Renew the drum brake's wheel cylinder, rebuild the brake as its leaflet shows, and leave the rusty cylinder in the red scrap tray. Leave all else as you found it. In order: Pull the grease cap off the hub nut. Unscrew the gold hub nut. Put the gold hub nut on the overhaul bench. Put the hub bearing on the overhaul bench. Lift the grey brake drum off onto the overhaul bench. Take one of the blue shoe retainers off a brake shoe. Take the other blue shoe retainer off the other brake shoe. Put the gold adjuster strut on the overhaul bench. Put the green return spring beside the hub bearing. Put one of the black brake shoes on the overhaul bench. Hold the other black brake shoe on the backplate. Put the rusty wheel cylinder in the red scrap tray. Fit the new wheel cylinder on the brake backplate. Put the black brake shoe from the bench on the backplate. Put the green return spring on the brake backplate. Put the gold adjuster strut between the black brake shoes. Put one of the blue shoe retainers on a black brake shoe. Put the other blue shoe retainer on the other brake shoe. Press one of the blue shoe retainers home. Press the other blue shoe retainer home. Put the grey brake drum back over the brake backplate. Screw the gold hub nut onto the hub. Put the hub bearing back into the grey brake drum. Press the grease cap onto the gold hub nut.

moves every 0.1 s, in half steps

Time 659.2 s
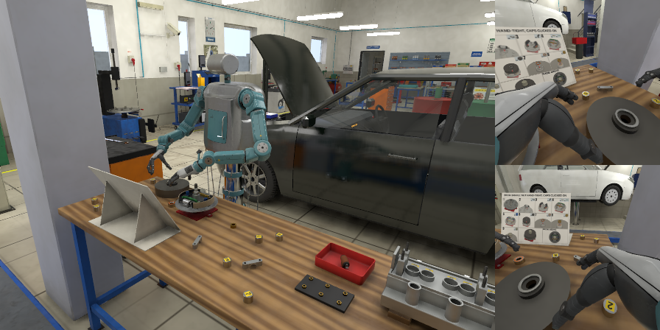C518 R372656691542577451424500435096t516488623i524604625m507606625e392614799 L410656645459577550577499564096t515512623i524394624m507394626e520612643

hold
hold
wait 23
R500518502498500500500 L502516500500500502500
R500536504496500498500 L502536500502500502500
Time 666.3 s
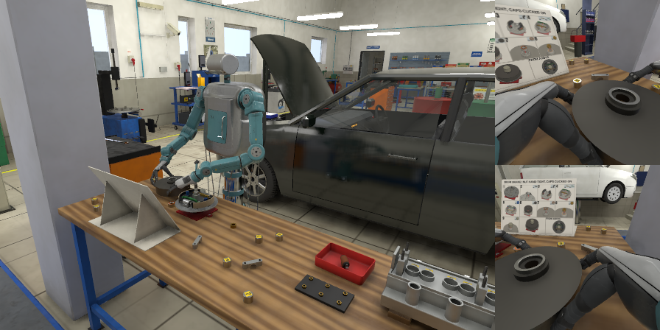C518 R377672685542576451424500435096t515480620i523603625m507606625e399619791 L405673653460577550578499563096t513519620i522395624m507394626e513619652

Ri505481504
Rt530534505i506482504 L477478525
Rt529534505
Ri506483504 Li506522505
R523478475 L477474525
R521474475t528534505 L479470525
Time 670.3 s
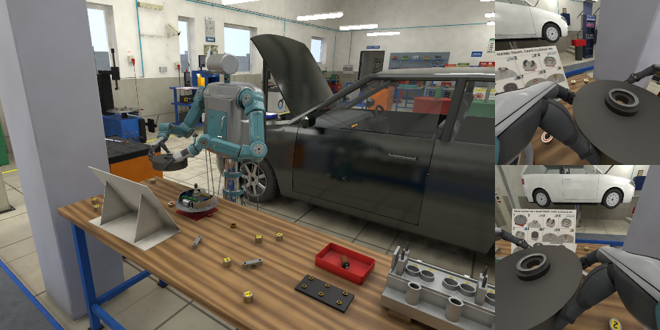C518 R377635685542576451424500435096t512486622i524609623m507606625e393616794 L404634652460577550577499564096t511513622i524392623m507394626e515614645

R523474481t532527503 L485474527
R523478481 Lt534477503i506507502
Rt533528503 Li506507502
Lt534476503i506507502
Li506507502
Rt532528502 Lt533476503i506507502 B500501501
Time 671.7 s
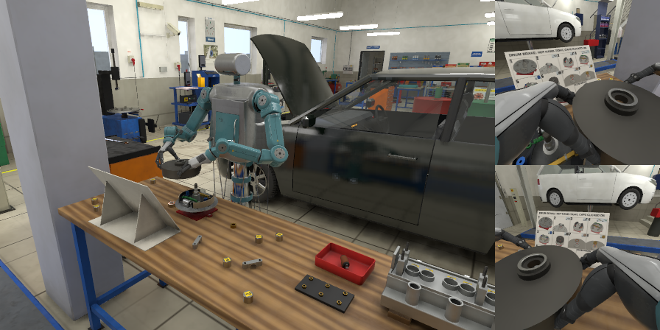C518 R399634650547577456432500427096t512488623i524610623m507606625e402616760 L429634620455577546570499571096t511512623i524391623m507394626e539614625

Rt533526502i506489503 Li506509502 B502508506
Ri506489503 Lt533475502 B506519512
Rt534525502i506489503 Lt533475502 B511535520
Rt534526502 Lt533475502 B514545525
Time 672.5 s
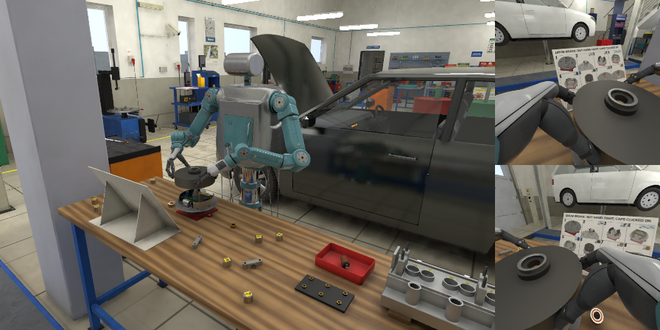C518 R420634617551577461439500420096t512488623i524609623m507606625e413616727 L454634591450577541562499578096t511512623i524391623m507394626e563614607

Ri506489503 Lt534474502
Ri506489503 L475480531
Ri506489503
Ri506489503
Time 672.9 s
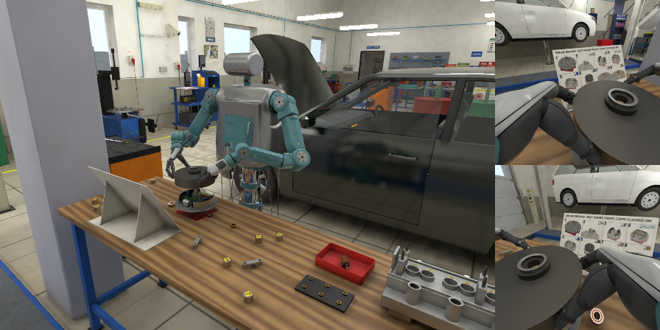C518 R419634618552576461439500420096t512488623i524609623m507606625e412616728 L453634592450577540562499578096t512513623i524391623m507394626e563614608

Ri506489503 Lt534475502
Li506510503
hold
Rt533524502 Lt533476502
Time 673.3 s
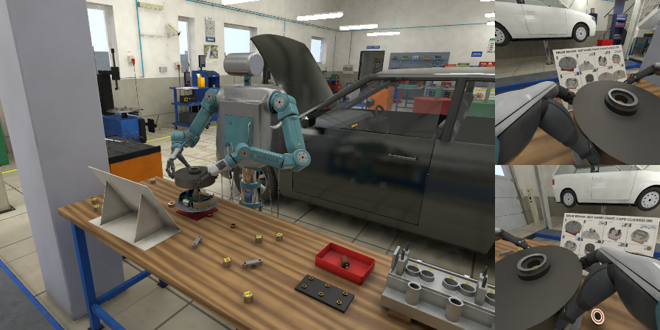C518 R420634618552576461439500420096t512488623i524609623m507606625e413616727 L453634592450577540562499578096t512513623i524391623m507394626e563614608

hold
Lt533476502i506510503
Ri506488503
R529484487 L481484525t533477502
R529488487 L481490525
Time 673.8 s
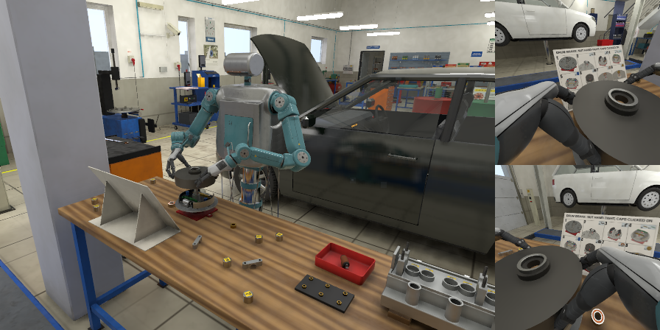C518 R420634618552576461439500420096t512487623i524608623m507606625e413616727 L454634592450577540562499578096t512513622i524392623m507394626e563614608

R531494487494502496500i506489503 L481496525
R531502489i506489503 L481500525502498508500t533478502
R531506487i506489503 L481504525
R529512487494502496500i506489503 L481510525
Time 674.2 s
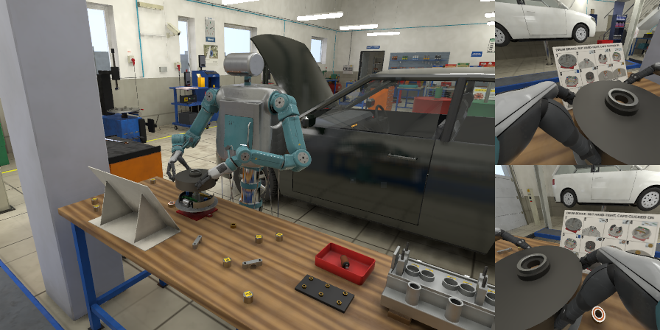C518 R420638618551576461439500420096t512487623i524608623m507606625e414616728 L454638592450577540562500578096t512513622i524392623m507394626e564615609

R529514485i506489503 L479514525t533478502
R529516485t533524502i506489503 L479516525
R529514485i506489503 L479514523
R529514487i506489503 L479512525t533479502
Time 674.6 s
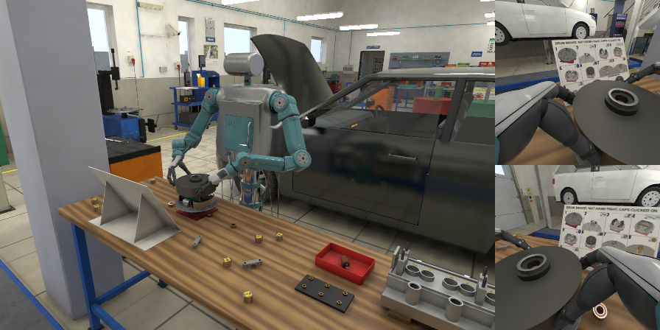C518 R420645618551576461440500420096t512487622i524608623m507606625e415617729 L454645592450577540562500578096t512514622i524392623m507394626e564616611

R529510487t533524502i506489503 L479506525i506509502
R527504485i506489503 L477502523i506509502
R527496483 L477496523i506509502
R527492483t533524502i506490503 L477492523i506508502
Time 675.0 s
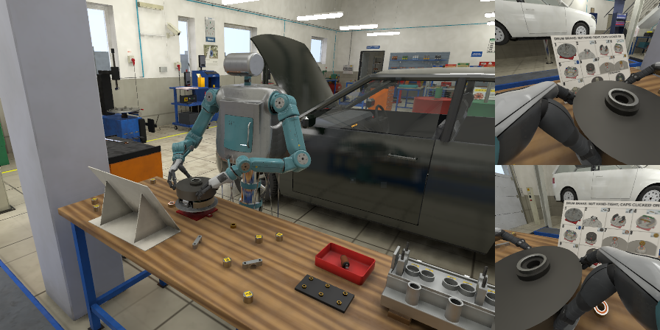C518 R420649618551576461440500420096t512486622i524608623m507606625e416618730 L454649592450577540562500578096t512514622i524392623m507394626e564616612

R527488485t533524502
L477484523
hold
Rt533523502i507490502 Lt533479502
L479480523i507508502
Ri507491502 Li507507502
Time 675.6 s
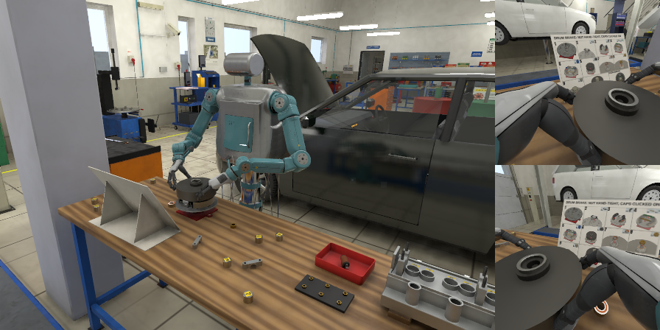C518 R420650618551576461439500420096t512486622i524608623m507606625e416618730 L454650592450577540562500578096t513514622i524392623m507394626e564616612

hold
R527484483 L477482523
R527488483t533522502 L477486521
R527490481492502496500 L475490521
R525496481 L475494521502498508500
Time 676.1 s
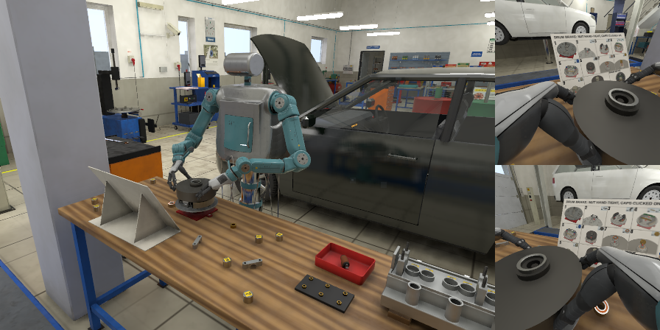C518 R420651618551576461440499420096t513486622i524608623m507606625e417618730 L454651592450577540562500578096t513514622i524392623m507394626e564617612

R525500483 L475498521
R527504483i506492502 L477504523t532480502i507506502
R529506483 L479506523i507506501
R529508483t532522502 L477506523
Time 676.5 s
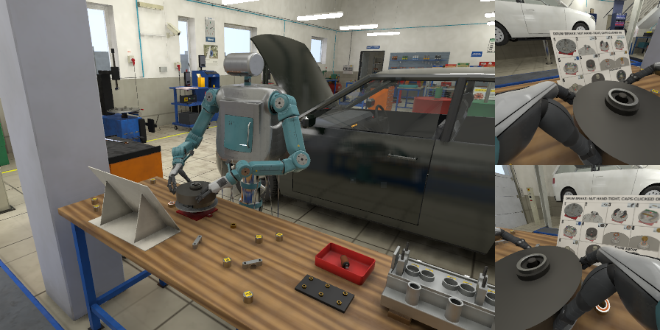C518 R420655618551576460440499420096t513486622i524608623m507606625e417618729 L454655592450577539562501578096t513514622i524392623m507394626e564617613

R527506483 L477504521
R527506483 L477504521
R527504483t532521502i507492502 L477504521
R527502483 L477502523
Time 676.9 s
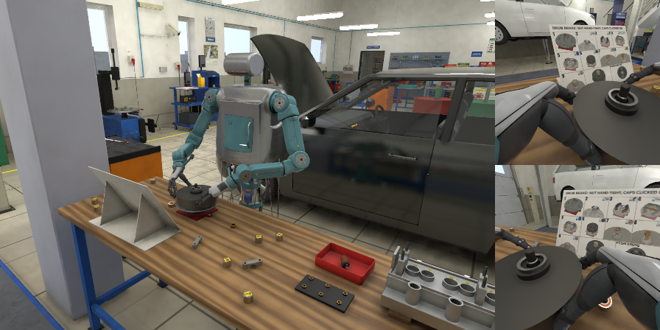C518 R420660618551576460440499420096t513486622i524608623m507606625e418619729 L454660591450577539563501578096t513514622i524392623m507394626e563617613

R527498483 L477496523
R527496483i506493502 L477496523
R529498483 L475496523
Lt531480502i505506502
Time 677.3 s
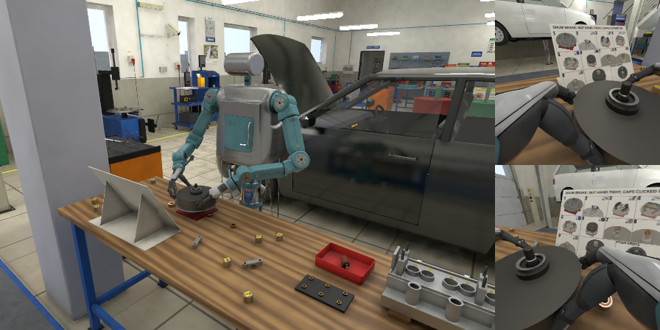C518 R420661618551576459440498420096t515486622i526608623m507606625e418619729 L454661591449576539562502578096t514515622i526392623m507394626e563617613

R529496483i504493502
Rt530521502i504493502 Lt530480502i504506502
R529496483496504496500 Li504506501
Ri504494501 Li503506501
Ri503494501
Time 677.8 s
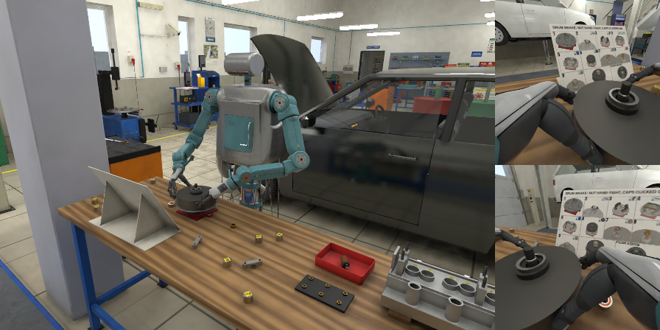C518 R420661618551576459440497420096t515485622i525608623m507606625e418619729 L454661591449576539563502578096t515515622i525392623m507394626e563617613

R525496485t529521502 L479494521
R514494495i503494501 L491492514
R502490504i503494501 L504490502504496504500i503506502
R487484513i502495501 L516484491
